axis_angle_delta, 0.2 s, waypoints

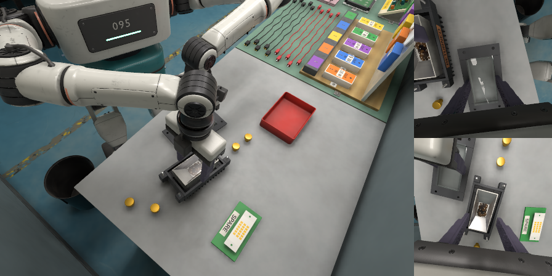R 540 0 77, 0 -1 -100, 97 26 0, 72. L 398 92 25, 0 0 -100, -99 -16 0, 64. Base. Camera 763 -142 613, -43 34 -84, 53 85 7

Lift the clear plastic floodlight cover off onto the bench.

right position: -0.8 1.3 0.1; rotation: 0.07 -0.05 -1.00 5.9
left position: 0.0 0.0 -0.4; rotation: 0.12 0.10 -0.99 0.5; gripper: 8.0
